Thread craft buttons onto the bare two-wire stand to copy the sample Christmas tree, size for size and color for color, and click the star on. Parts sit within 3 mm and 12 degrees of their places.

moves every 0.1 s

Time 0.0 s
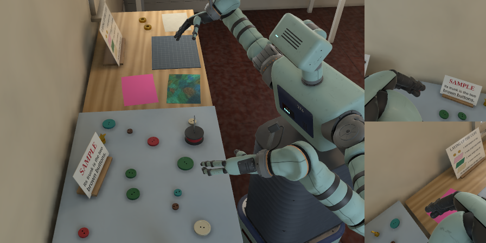C541 R500664548452554431438536570081t513490603i518589604m503590605e545673622 L523676414461557572588499548081t513510603i518411604m503411605e619694374

R501498500 L501499500
B500499495
B500497483
R501499502 L501498502 B500495467
B500492452
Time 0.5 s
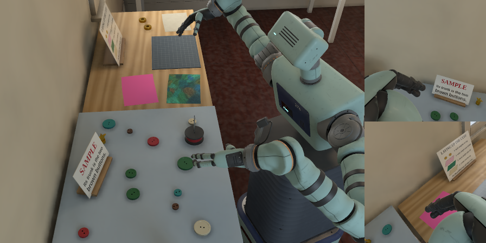C541 R502663558447554435444535575081t513490603i518589604m503590605e550673627 L515676422466557575591499541081t513510603i518411604m503411605e611694376

B500490441
B500490435
B500489433
B500489436
B500491444
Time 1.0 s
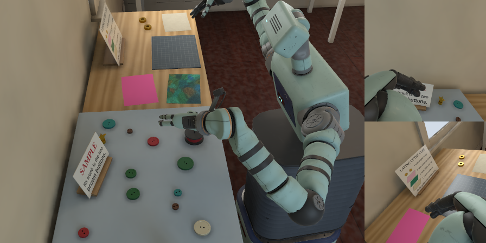C541 R514664594433554449463536586081t513490603i518589604m503590605e577673648 L494676459485557581598499518081t513510603i518411604m503411605e576694390

B500493455
B500495469
B500498486
hold
hold
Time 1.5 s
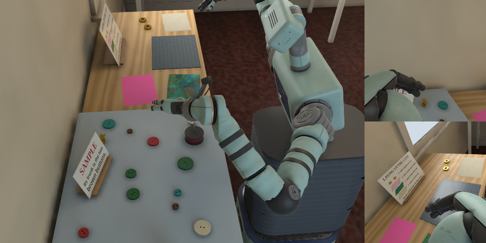C541 R520664604429554454470536588081t513490603i518589604m503590605e589673654 L489676471492557582599499511081t513510603i518411604m503411605e563694397

hold
hold
hold
L500499501
L494501503501499499500
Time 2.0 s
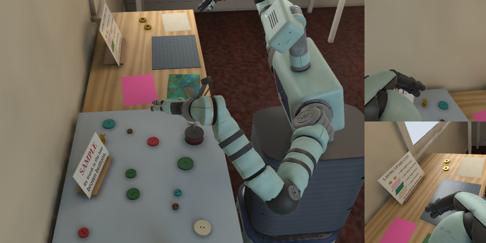C541 R520664603429554454470536588081t513490603i518589604m503590605e589673654 L489676471491557582599499511081t513510603i518411604m503411605e563694397

L484505508502498497500e487499508
L473510516502497496500e478496514
L464515525501496496500e471494520
L458520533498495496500e467490526
L457522538495495497500e465484532
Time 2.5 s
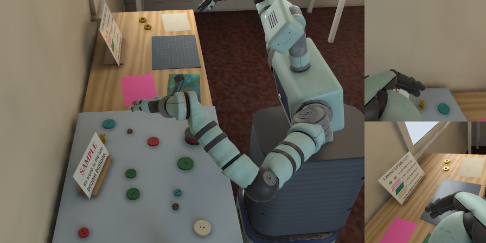C541 R519663603429554454470536588081t513490603i518589604m503590605e589673654 L472683481492556582598491516081t513510603i518411604m503410605e550691406

L459523538493494499500e468480534
L464520534490493501500e472478535
L470515527489494503500e478476533
L476510519489495505500e485478527
L484505511492496505500e490484520
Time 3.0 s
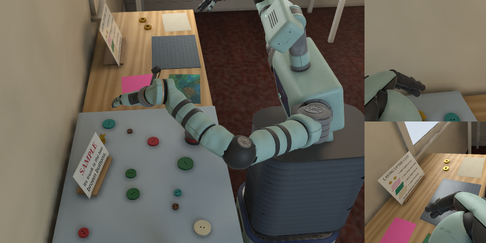C541 R519664603429554454470536588081t513490603i518589604m503590605e589673654 L453694497484570570596496526081t513510603i518411604m503410605e537679423

L492501505495497503500
L498498501
hold
hold
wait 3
L502497499
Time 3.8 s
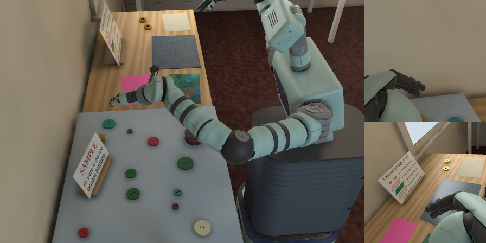C541 R519664603429554454470536588081t513490603i518589604m503590605e589673654 L450695499480572566596500529081t513510603i518411604m503410605e535677426

L503497499
hold
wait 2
Lm500501500
Li498500500m500516499
Li496500500m500537488
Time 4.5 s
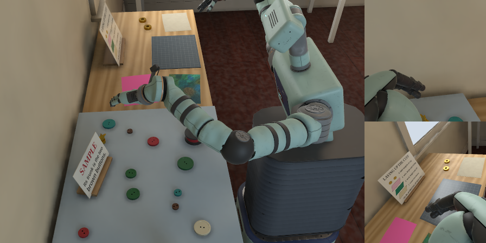C541 R519664603429554454470536588081t513490603i518589604m503590605e589673654 L451695498480572566596500529081t513510603i517411604m503420605e536677425

Li496500500m501547468
Li497500500m502536463
Lm501517472
hold
Lm500502494
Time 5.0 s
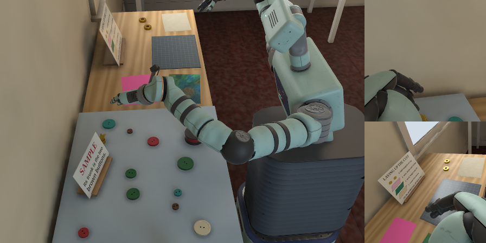C541 R519664603429554454470536588081t513490603i518589604m503590605e589673654 L451695498480572566596500529060t513510603i513411604m505464566e536677425

Lm500500496
L501503500t500494501i500505501
L500511502t500489501i500511501
L500522503t500488501i500512501
L500533504t500487500i500513500
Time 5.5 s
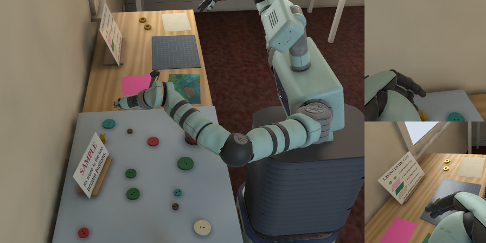C541 R520664603429554454470536588081t513490603i518589604m503590605e589673654 L450702500480572566596500529044t513499605i513423605m505463562e535680426

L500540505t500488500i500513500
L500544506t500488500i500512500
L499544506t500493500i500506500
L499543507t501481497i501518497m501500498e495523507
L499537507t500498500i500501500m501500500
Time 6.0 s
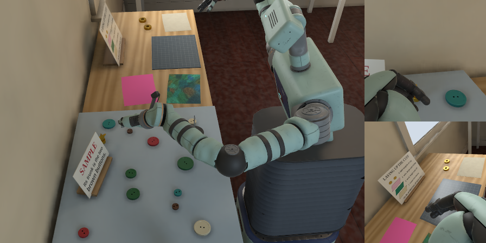C541 R519664603429554454470536588081t513490603i518589604m503590605e589673654 L449727504481572566596500528015t513481604i514442604m505463561e533692427

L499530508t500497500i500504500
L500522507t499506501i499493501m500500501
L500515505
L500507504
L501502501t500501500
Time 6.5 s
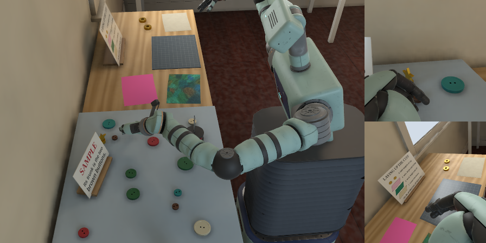C541 R519664603429554454470536588081t513490603i518589604m503590605e589673654 L448736507480572566596500529022t513485605i513437605m505463562e531699431

hold
hold
L501497499
L500490498500496500500
L500483497500493500500
L498478494500489501500
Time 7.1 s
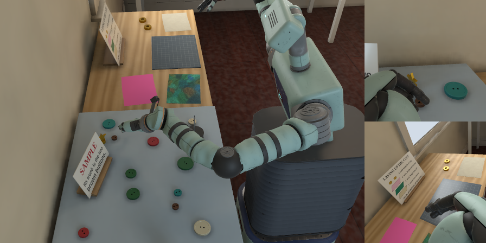C541 R519664603429554454470536588081t513490603i518589604m503590605e589673654 L447732506475572565593500536022t513485604i513437605m505463562e531698431

L495476491500486501500
L491480487500484500500
L487489484500483500500e495493509
L486503487500483500500
L488515491500484500500
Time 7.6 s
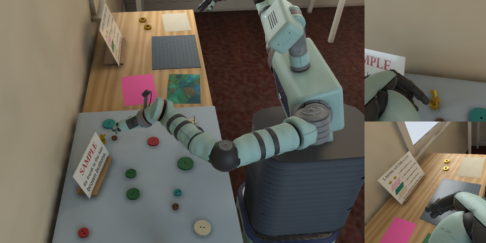C541 R519664603429554454470536588081t513490603i518589604m503590605e589674654 L440728499457572554578500562022t513485604i513437605m505463562e529695434

L491519496500486500500
L494518500500489501500
L497514502500492501500
L498509502500494500500
L499504501
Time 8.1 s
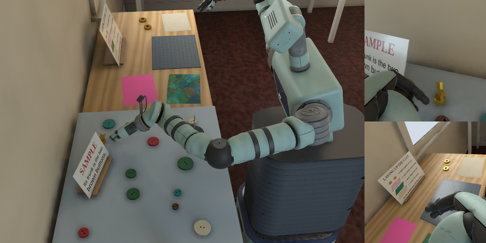C541 R519664603429554454470536588081t513490603i518589604m503590605e589674654 L437736499449572547567500574022t513485604i513437605m505463562e527700442

hold
L502499500
hold
L501499500
L498502502
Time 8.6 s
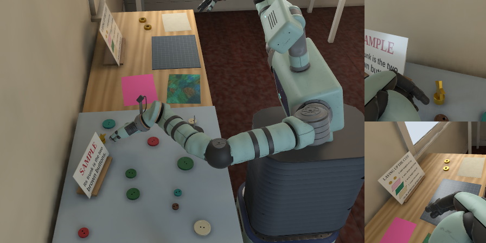C541 R520664603429554454470536588081t513490603i518589604m503590605e589674654 L437737500448572547567500574022t513485604i513437605m505463562e527701442

L496506504
L495508504
L496509504
L498508502
L500505501
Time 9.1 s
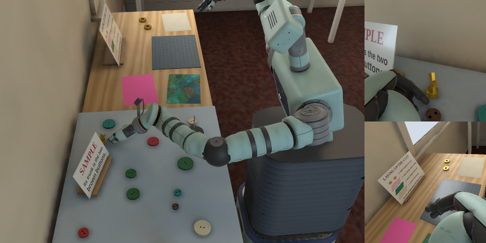C541 R519664603429554454470536588081t513490603i518589604m503590605e589674654 L434742502449572547567500574022t513485604i513437605m505463562e526704447

L501501500
hold
L501499499t500497500i500502500
Lt500491500i500508500
Lt500488500i500512500
Lt499489500i500512500
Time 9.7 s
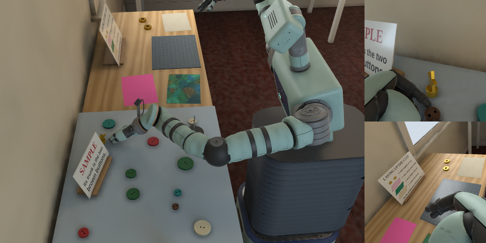C541 R520664603429554454470536588081t513490603i518589604m503590605e589673654 L434742502448572547567500574010t513477605i513444606m505463562e526704447

Lt500496499i501504499
Lt500494498i501506498m500500498
Lt501489496i502510496m500500497
Lt500493498i501506498
Lt499496499i500504499m500500497
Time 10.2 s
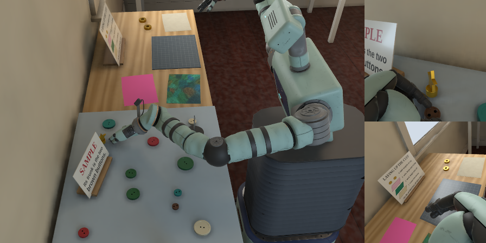C541 R519664603429554454470536588081t513490603i518589604m503590605e589674654 L434742502448572547567500574008t514475604i513445605m506463560e526704447

Lm500500497
hold
Lt500496499m500500497
hold
L501497499
L501490499e499493502
L504481499500502501500
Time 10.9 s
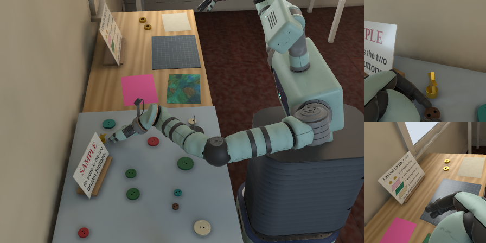C541 R519664603429554454470536588081t513490603i518589604m503590605e589673654 L434741502448572547567500574009t513476604i513445605m506463555e526703447

L515472499500507500500
L527467498500512500500
L537468497500515500500t500493498i501507498m500499499
L544473497500517500500t500492498i501508498e515483461
L547477498500518500500t501491498i502510498m500499498e518483463
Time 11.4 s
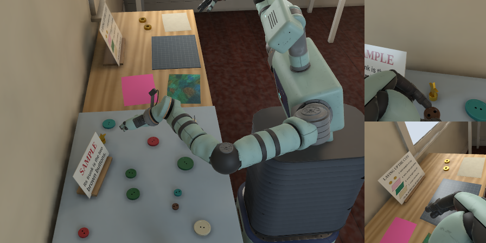C541 R520664603429554454470536588081t513490603i518589604m503590605e589673654 L449726502459572556581501558009t513475604i513445605m506462554e531695430

L547479499500519499500t501490497i502511497
L546480498500520499500t501488497i502512497
L546482498501520499500i501512496
L546482498501519499500
L547483498500519499500i502512496
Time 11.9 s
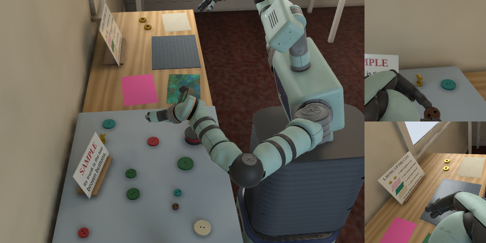C541 R519664603430554454470536588081t513490603i518589604m503590605e589673654 L475716502481572567596501527009t513475604i513446605m506462553e543688413

L548483499500519499500
L549483499500519499500e524484480
L549485499500519499500e525484481
L547488499500517499500
L537497499501513499500t502487496
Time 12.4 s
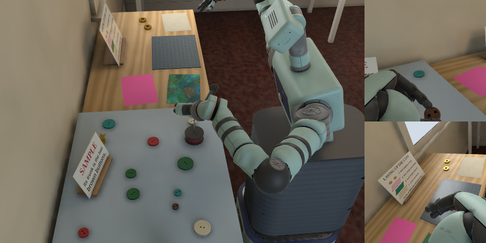C541 R520664603429554454470536588081t513490603i518589604m503590605e589673654 L499709501502572569600501497009t513475604i513446605m506462553e556680403

L526507500501509500500
L514510500500506500500
L505507500t501491498i501508498
L501503500t501495499i500504499
Lm500500501
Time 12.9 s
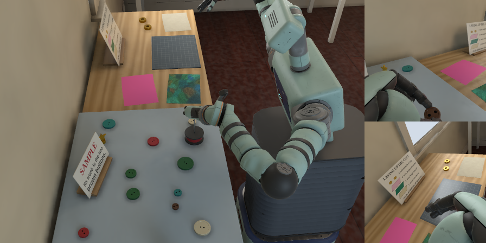C541 R519664603430554454470536588081t513490603i518589604m503590605e589673654 L508713501510572569599501485009t513476604i513446605m506462553e559681401

hold
hold
L501499499
L501500499
L501501499
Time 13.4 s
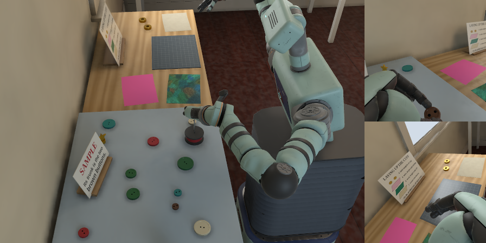C541 R519664603429554454470536588081t513490603i518589604m503590605e589673654 L508713501510572569599500485009t514476604i513445605m506462554e559681400

L501502500
L501502500
L501501500
L501501500
L501502499
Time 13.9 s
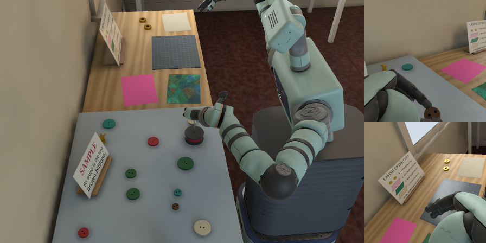C541 R519664603429554454470536588081t513490603i518589604m503590605e589673654 L508715501510572569599500485009t514476604i513445605m506462554e559682400

L501503499
L502504500
L502508500
L501511500
L501514500
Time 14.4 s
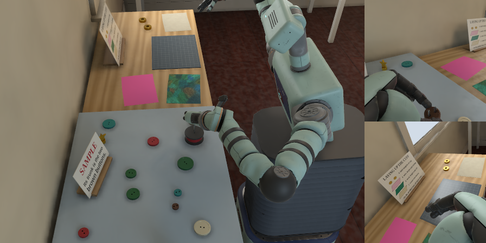C541 R520664603429554454470536588081t513490603i518589604m503590605e589673654 L508719501510572569599500485009t514476604i513445605m506462554e559685400

L501517499
L501519499500499500500
L501520500
L501518500
L501515500
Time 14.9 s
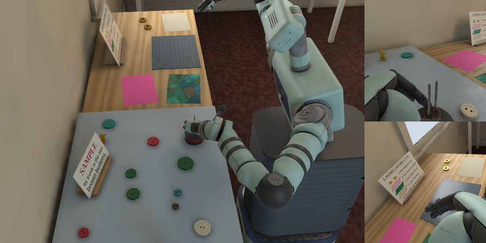C541 R519664603429554454470536588081t513490603i518589604m503590605e589673654 L508730501510572569599500486009t514476604i513445605m506462554e558692400

L501510500t499495499i501506499m500501501
L501506500
L501503499
L501501499t500496499i501504499
Lt500499500i500501500
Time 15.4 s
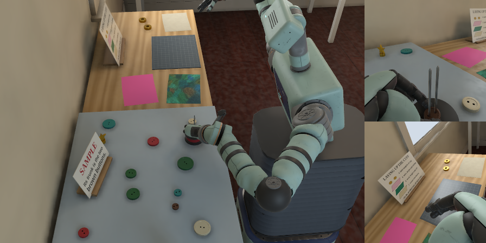C541 R519664603429554454470536588081t513490603i518589604m503590605e589673654 L508734501510572569599500486009t513476604i513445605m506463555e558695400

L501499500t501500500i500499500
Lt501501500i500499500
Lt500502500i500498500
Lt500503500i500497500
Lt500507500i500494500m500500501
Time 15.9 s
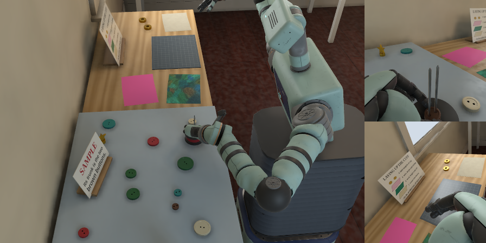C541 R519664603429554454470536588081t513490603i518589604m503590605e589673654 L508734501510572569599500486012t513478605i513443606m506463555e558695400

Lt500507500m500500504
Lt500504500m500500505
Lt499501500m500500505
Lm499500504
L501497500
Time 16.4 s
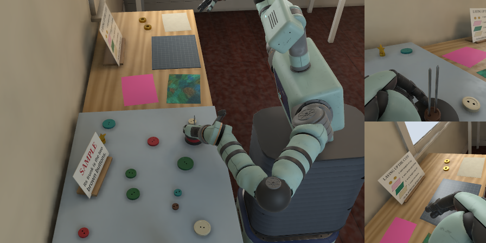C541 R519664603429554454470536588081t513490603i518589604m503590605e589673654 L508734501510572569599500486020t513483605i513438606m506463560e558695400

L501495500t499500500
Lm500500501
hold
Li500501500
hold
L501497499t500502500i500499500
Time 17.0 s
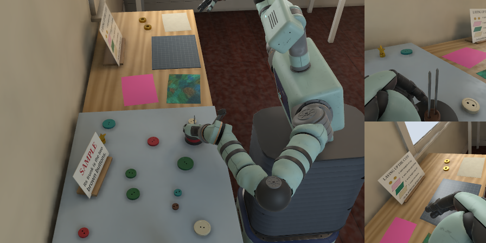C541 R519664603429554454470536588081t513490603i518589604m503590605e589673654 L508733501510572569599500486020t512483605i513438606m505463562e558694400

L501493495
L500487491
L499480486500499500500
L498474480500496500500
L498473470500491500500
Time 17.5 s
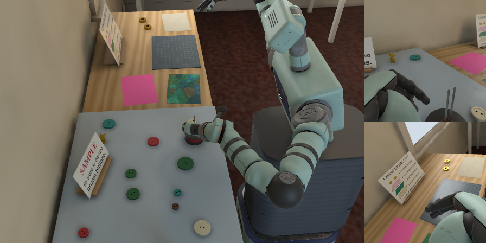C541 R519664603429554454470536588081t513490603i518589604m503590605e589673654 L507723493507572569600500490023t512485605i513436606m505463562e563687397

L497475461499487500500
L497481455499484500500
L497487453499482500500
L496492453498482499500
L496496454498482499500
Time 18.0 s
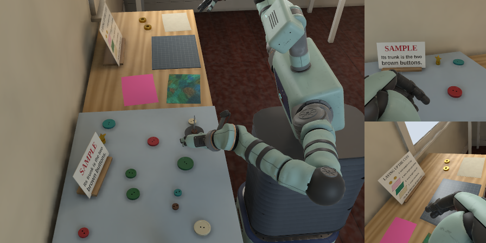C541 R520663603429554454470536588081t513490603i518589604m503590605e589673654 L504716468485573566598500522023t512485605i513436606m505463562e584676392

L496499455498482500500
L496501456498482500500
L496504456499482500500
L496506456499482499500
L496509456498482499500
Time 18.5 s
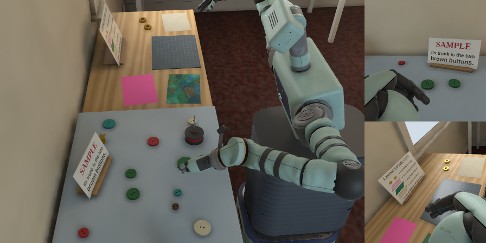C541 R520663603429554454470536588081t513490603i518589604m503590605e589673654 L501718443465575556585500553023t512485605i513436606m505463562e597670392

L495513457498482499500
L494518459499483499500
L494522462499484499500
L494524471498486500500
L494525482498489500500
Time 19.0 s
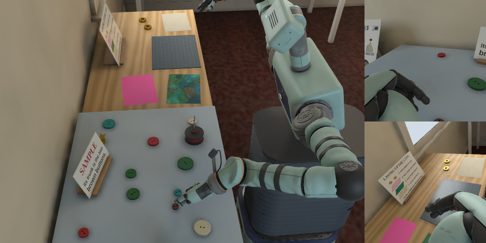C541 R520663603429554454470536588081t513490603i518589604m503590605e589673654 L498730423452576542566500575023t512485605i513436606m505463562e598671392

L495521493499492500500
L497515499500495500500
L499507501
L500501501500499500500
hold
